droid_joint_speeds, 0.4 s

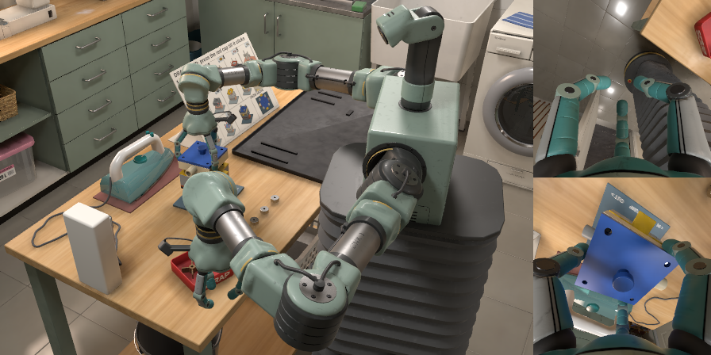R joints 82 24 -76 74 -143 124 105, 591 -161 150, -1 -3 -100, 18 98 -3, 109, tips 0 -56 147, 57 33 147, -56 33 147. L joints 117 82 -105 127 -121 120 -40, 336 403 225, 0 0 -100, 71 -70 0, 37, tips 0 27 146, 23 -13 146, -23 -13 146. Torso joints 431. Base. Camera 14 1153 1060, 23 -79 -57, -96 -28 0

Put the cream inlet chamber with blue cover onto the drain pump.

[0.00, 0.00, -0.02, -0.01, 0.02, -0.02, -0.09, 0.34, 0.000, 0.000, 0.000, 0.000, 0.000, 0.000, 0.000, 0.000, 0.000, 0.00, 0.00, 0.00, 0.00, 0.00, 0.00, 0.00, 0.74, 0.000, 0.000, 0.000, 0.000, 0.000, 0.000, 0.000, 0.000, 0.000, 0.000, 0.000, 0.000, 0.000]
